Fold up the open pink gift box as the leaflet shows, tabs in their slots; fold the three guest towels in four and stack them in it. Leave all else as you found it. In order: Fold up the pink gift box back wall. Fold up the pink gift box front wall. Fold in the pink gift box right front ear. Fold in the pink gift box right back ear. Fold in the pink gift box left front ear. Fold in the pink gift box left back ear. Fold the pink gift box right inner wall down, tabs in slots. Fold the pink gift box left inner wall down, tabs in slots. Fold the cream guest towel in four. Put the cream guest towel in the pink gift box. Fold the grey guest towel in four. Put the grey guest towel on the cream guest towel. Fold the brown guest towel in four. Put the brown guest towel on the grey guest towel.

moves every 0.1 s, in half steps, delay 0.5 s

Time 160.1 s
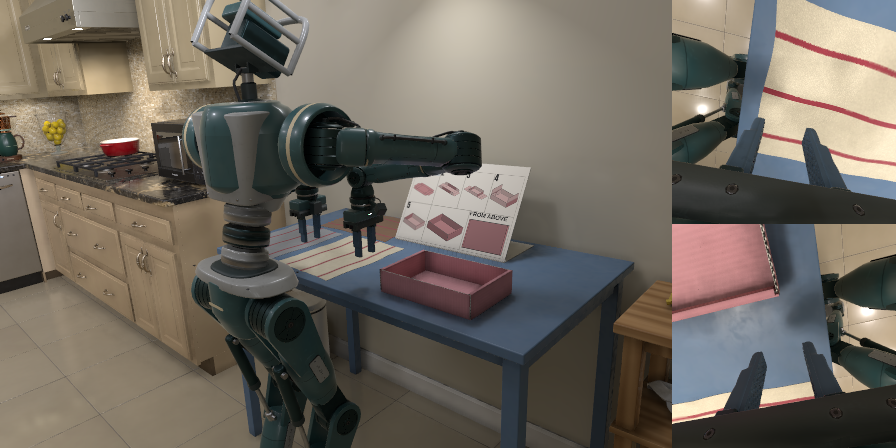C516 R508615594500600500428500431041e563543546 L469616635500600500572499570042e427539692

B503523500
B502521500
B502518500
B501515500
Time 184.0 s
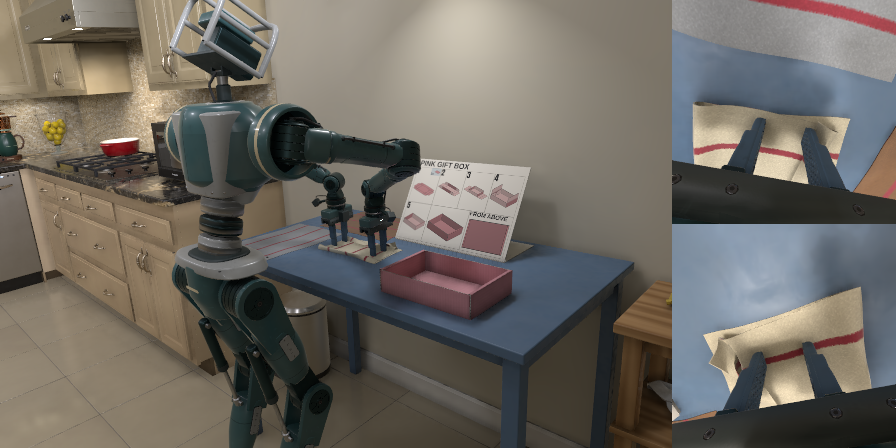C516 R526638654503600503428505431044e540551586 L494638687503600502572496569045e429549704

R509506507500500498500 L507506507
R507506505500500500508 L507506507500500500508
R509506507 L509506507
R507506505500500498508 L507506505500500498508
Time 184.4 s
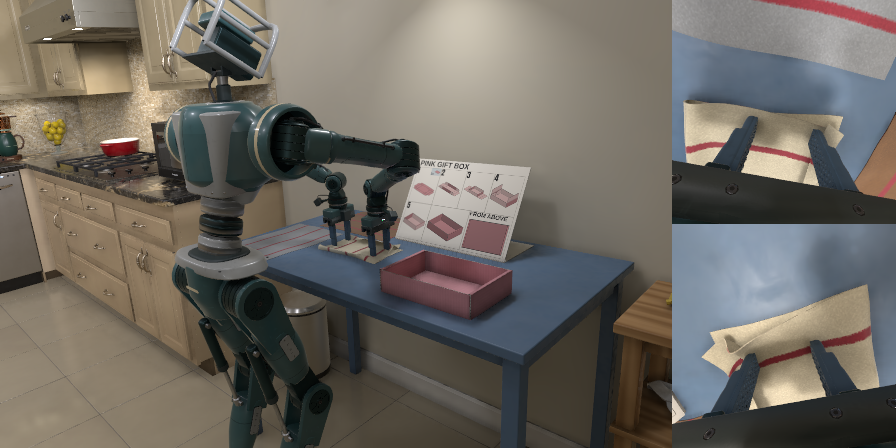C516 R527638655503600503428504431060e540551587 L495638689502600502572497569061e430549704

R509504507 L507504507502500498500
R507506505500500498508 L505506507502500500508
R509506507 L507506509
R507506505500500500509 L507506507500500498509
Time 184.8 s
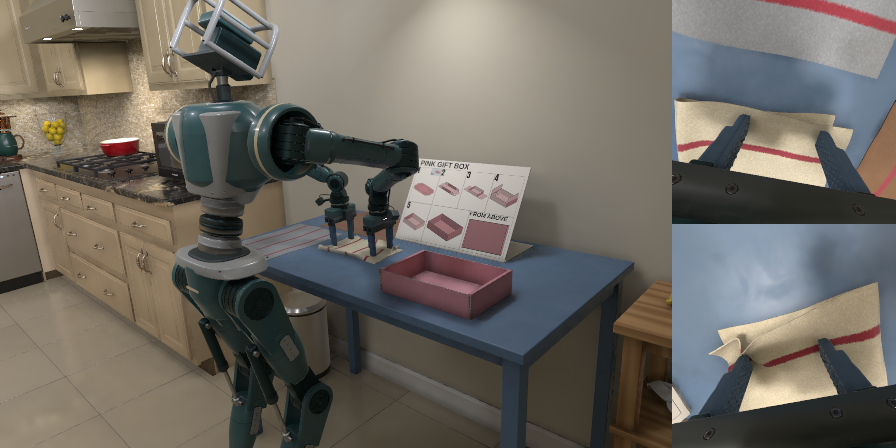C516 R529638657502600503428504431076e539551588 L497638690502600502572498569076e431550703

R509504507 L509504509e506498497
R507504505 L505506507
R505504505500500498497 L505504505502500498497
hold
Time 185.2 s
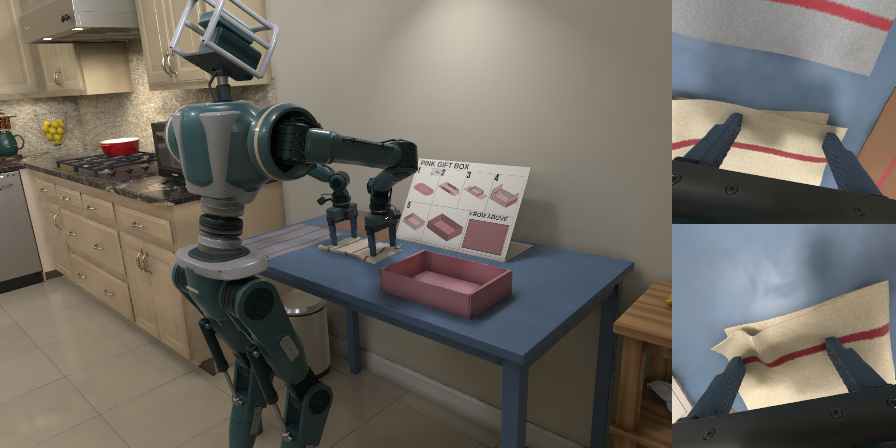C516 R530638658503600503428504431092e539552589 L498638691502600502572497569092e432550703

hold
R502504502502500498500
hold
hold
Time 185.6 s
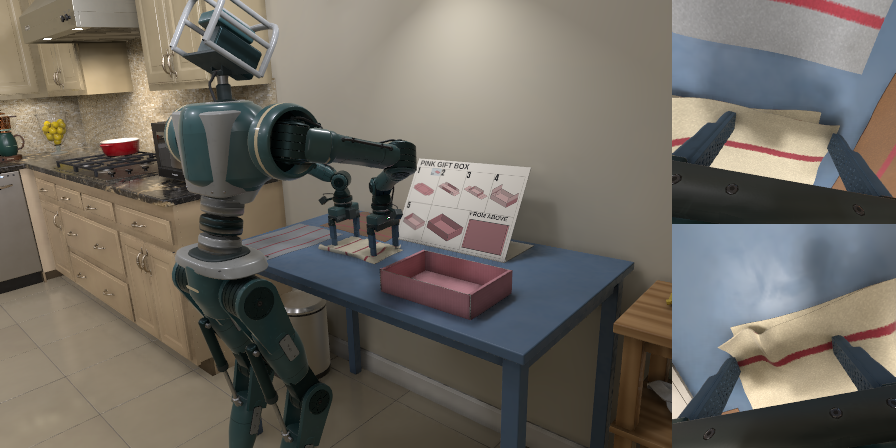C516 R531638659502600502428503431100e538552590 L499638693502600502572497569101e433550702

R502492500500500500500 L500494502500500500497
R502480500498500502497 L500482502498500502500
R500472500497500504500 L500472500497500504500
R500472500497498504493 L498470498497498504496
R507480507498486502500e499486508 L491478489496484501500
R512488514500472502496e496490514 L483488478496472499495
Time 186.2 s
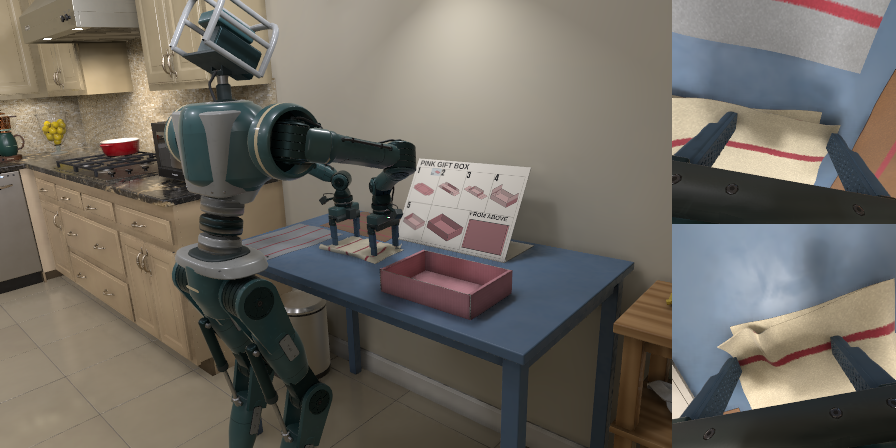C516 R531638659502600502428503431098e538551590 L499638693502600502572497569098e432549702

R514490518500464502500 L480492471498466498500
R512490520500464500495 L482492469498464498496
R507490521502464500500 L486490468498462498500
R505492523502464500496 L488490466498464498496e495488505
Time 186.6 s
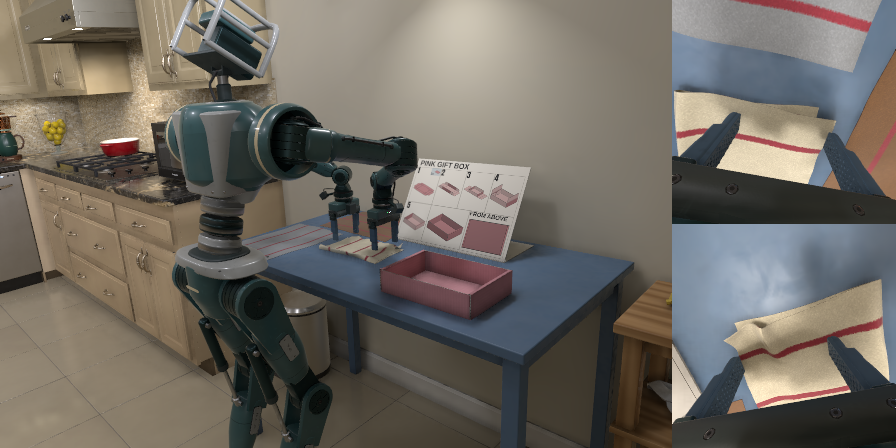C516 R532632659500600500429500429091e539549591 L499633692500600500571500571091e432547704

R501492522500464500500 L490490466498464498500
R499490522500464500496 L494492467498464498495
R497490522500464502500 L496492467499464496500
R495492522500464502495 L498492467499464496496
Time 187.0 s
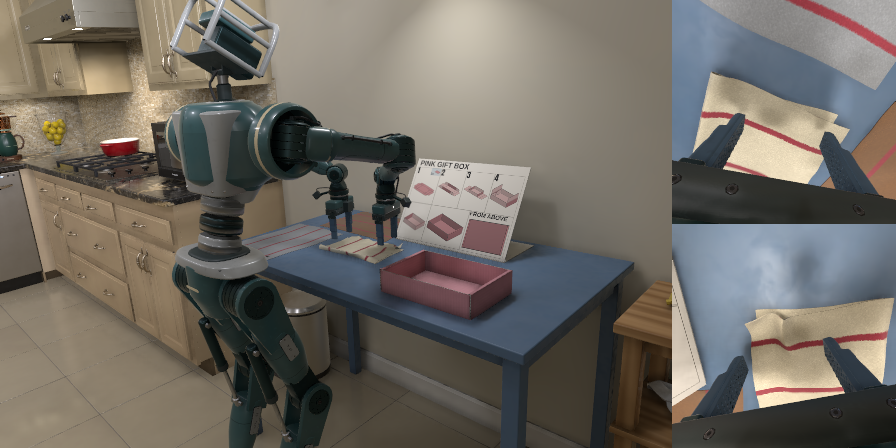C516 R534630663500600500449500414082e537548593 L495631686502600499550500586082e428546706

R493492521500464500500 L500492468500464498500
R491492519500464500496e487494519 L502492468500464498495
R489494519500464500500e487492519 L504494468499464496500
R487498519500464500495 L508498471501464496496
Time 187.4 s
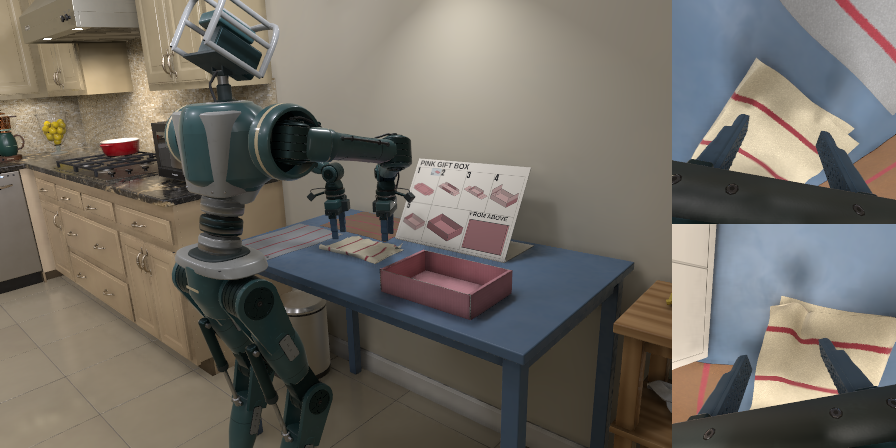C516 R534628668499600500475500403074e535548598 L494629679505600499526500597073e428544706

R484500516500464502500 L508502473500464498500
R484500514500464502500 L509500475500464498500
R484502514500464502500 L509500475501464496500
R482500512500464500500 L511500475501464496500e520502487
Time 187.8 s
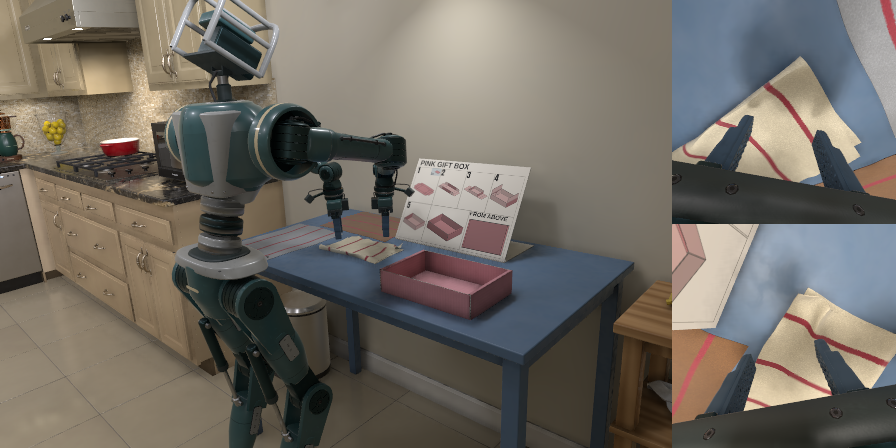C516 R532626673498600500505500400065e532547602 L494627671509600500495500600064e429544705

R483500510500466500500 L511500477500464498500
R483500510500464500500 L511500477502464498500
R483500510500464502500 L511500479503464496500
R483500510500464502500 L511500481503464496500
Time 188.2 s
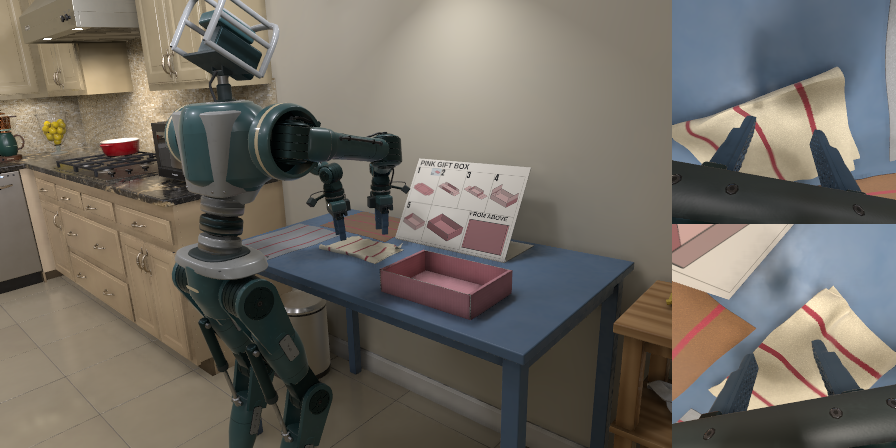C516 R529626676498600499529500404060e529548605 L496627666510599503472500596060e433546703

R483500508500464502500 L511500481502464498500
R485500506500468500500e493494509 L511500481502466498500
R489500505500480500500 L508500487502480498500
L503500496500492498500
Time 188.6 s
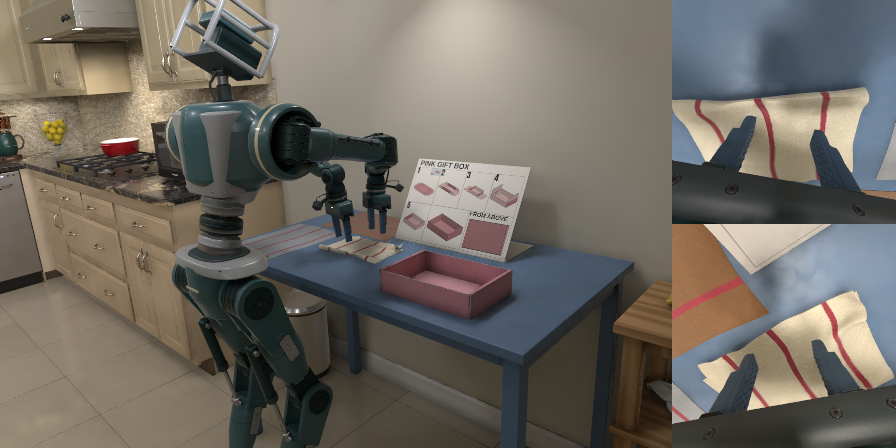C516 R526626678498600498553500415060e527549608 L499627661511599507447500585060e437547700

hold
hold
hold
hold
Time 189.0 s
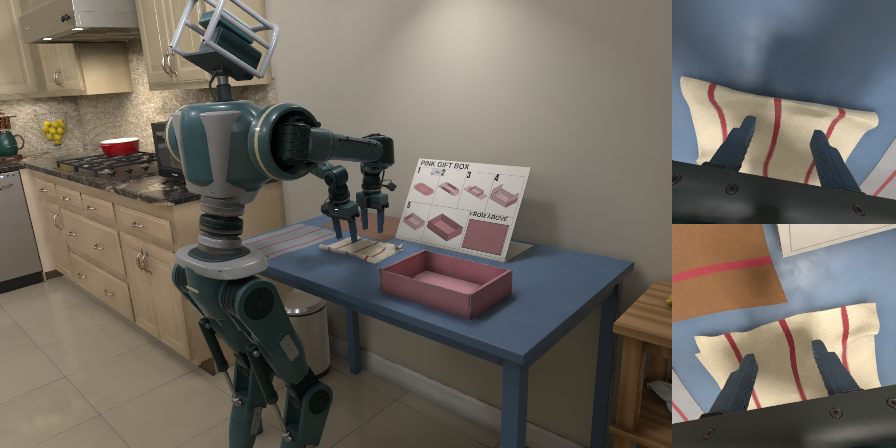C516 R522626680498600497572500431060e525548610 L501627657510599511428500569060e441549696

hold
hold
hold
R504518499500502500500 L500518500500504500500
R507538495500506500500 L500536500502508502500
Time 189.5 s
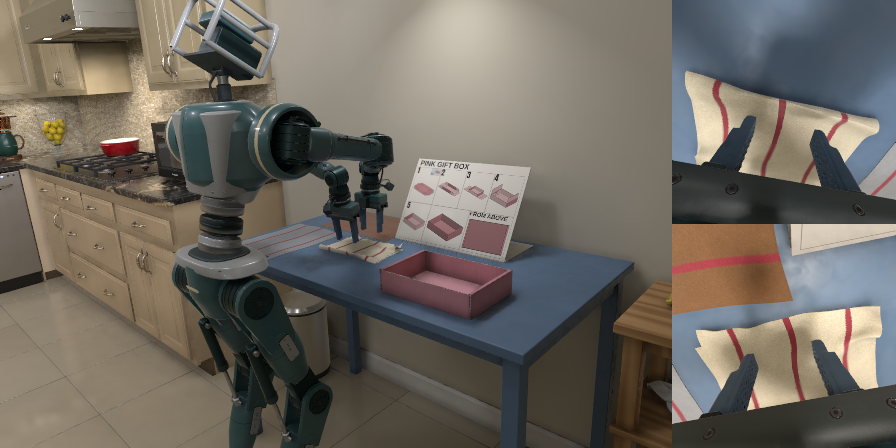C516 R522626680497600497573500432060e525548610 L501627657511599511427500568060e440549696

R505548495500508500500 L498544498502508502500
R505544495500508500500 L500540498500506500500
R503532496 L500532500e501512494
R502520500 L500520500500502500500
R500514500 L500514500
R500512500 L498516500
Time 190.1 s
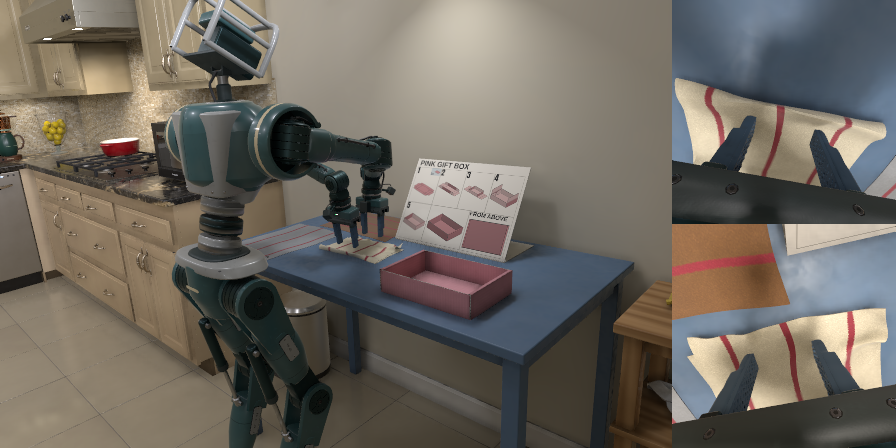C516 R523634679497600497570500429060e524552610 L501634657510599511430499571060e441553695

R500508500 L498514500
hold
hold
hold
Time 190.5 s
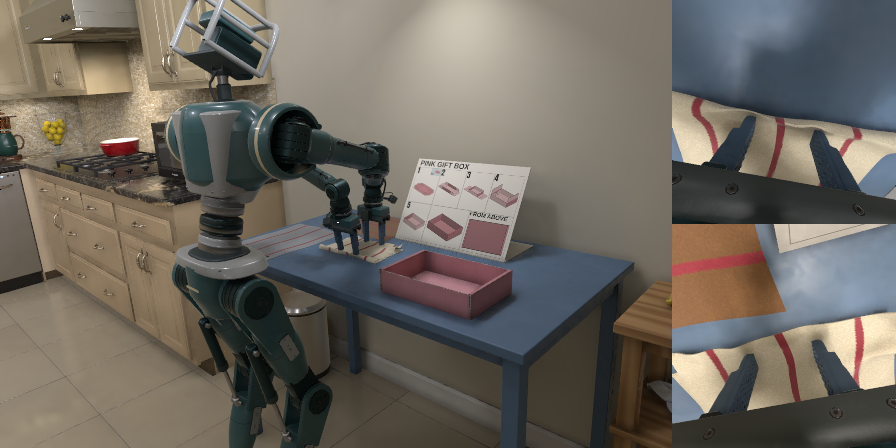C516 R523638679497600497569500428060e522556610 L501637657511599512431499572060e441555694

hold
hold
hold
hold
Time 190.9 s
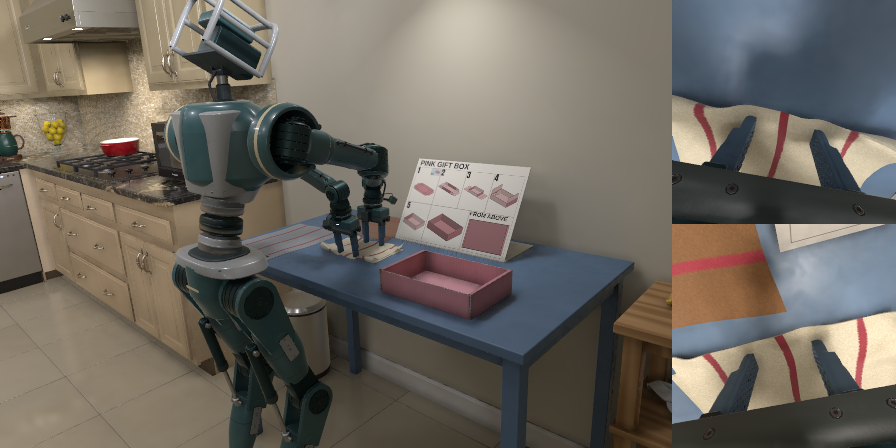C516 R523638679497600498569500428060e522556610 L501638657511599511431499572060e441555694

R500508500500500500495 L500506502502500500495
hold
hold
hold
R500508498498500500495 L500506502500500502494
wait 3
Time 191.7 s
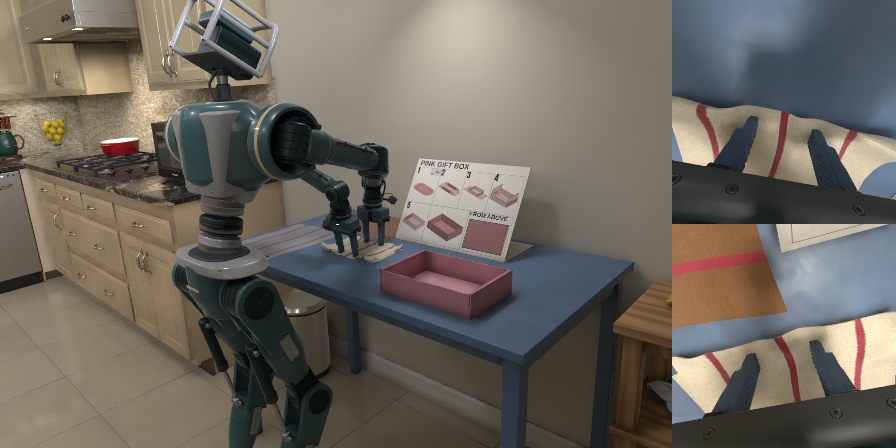C516 R523638679498600498569500428055e522556610 L501638657511599512431499572055e441555694

R503508496498500502494 L500506502500498500495
hold
hold
hold
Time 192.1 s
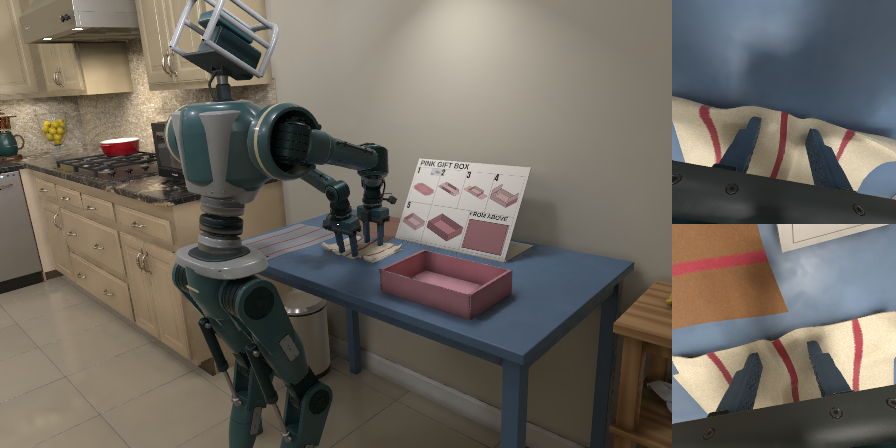C516 R523638679498600498569500428050e521556610 L501638657511599511431499572050e441555694

R500508498500500500495 L498506502502500502495
hold
L500506502
L500506502500500500500
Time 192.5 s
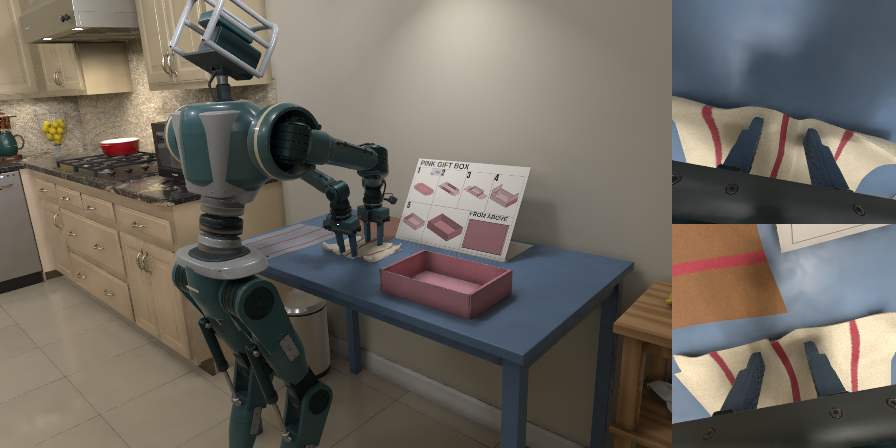C516 R523638679497600498569500428045e521556610 L501638657511599511431500572045e441555694

R500508498498500500495 L500506502500500500494
hold
hold
hold
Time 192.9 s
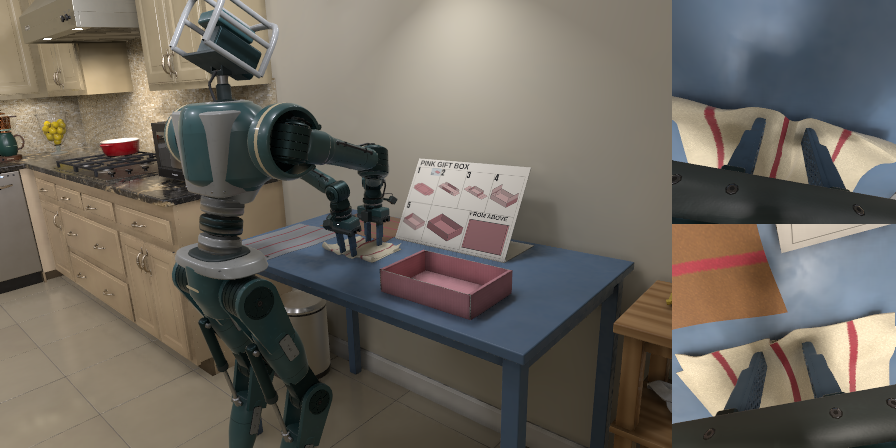C516 R523638679497600498569501428040e522556610 L501638657511599512431499572040e441555693

R500508498500500502494 L498506502500500500495
hold
hold
hold
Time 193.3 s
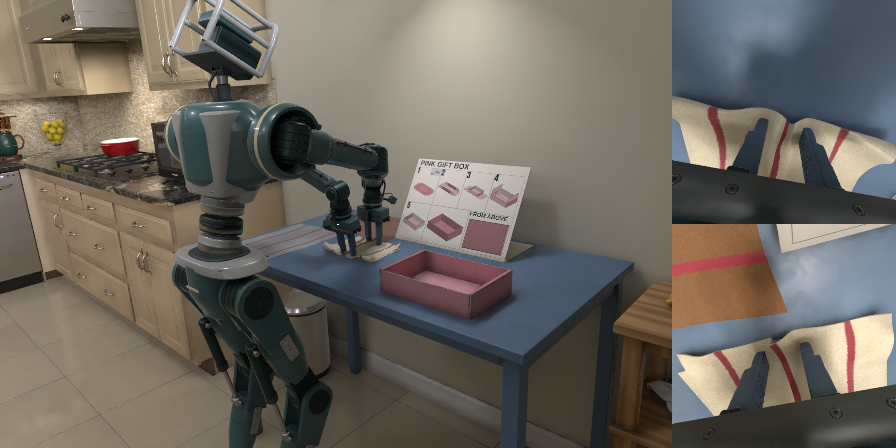C516 R523638679498600498569500428035e521556610 L501638657511599512431499572035e441555693

L500506502500500502500
hold
hold
R500508498498500500495 L498506502500500500495
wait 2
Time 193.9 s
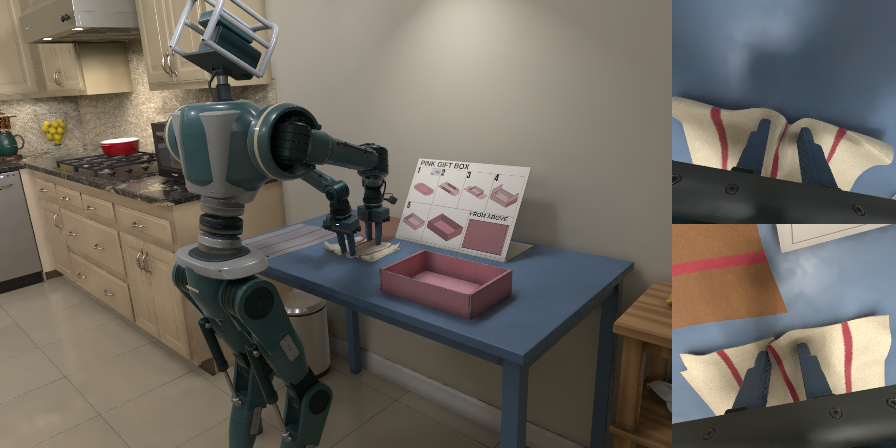C516 R523638679497600498569501428030e521556610 L501638657511599511431500572031e441555694

hold
R500508498500502500495 L500506502502500502494
hold
hold
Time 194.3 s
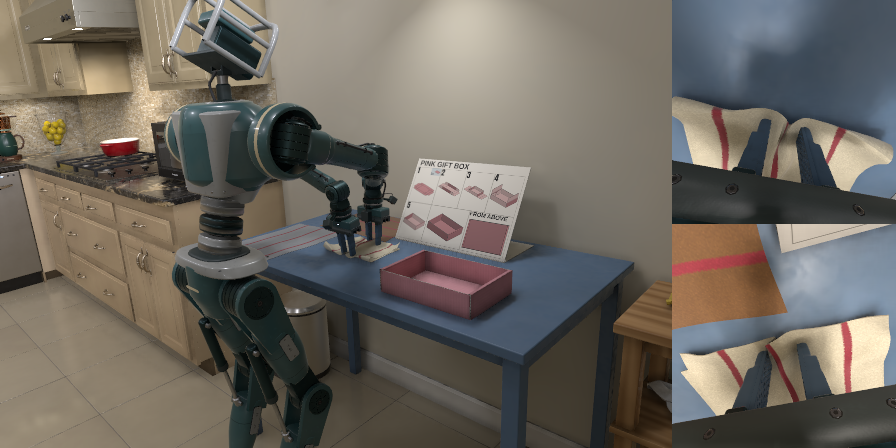C516 R523638679497600498569500428025e521556610 L501638657511599511431500572026e441555694

hold
R500506498498500502495 L498506502500500502496
hold
hold
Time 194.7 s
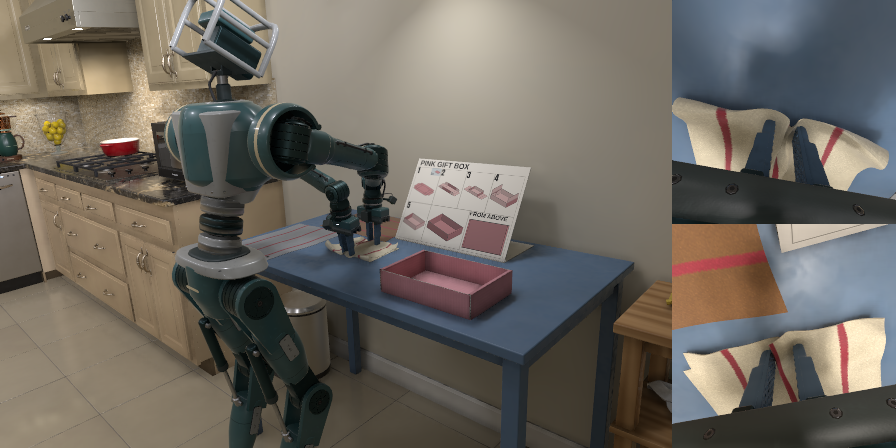C516 R523638679498600498569500427021e521556610 L501638657511599512431499572021e441555693

R500506498500500500500
R500506498500500500495 L500506502500500500494
hold
hold
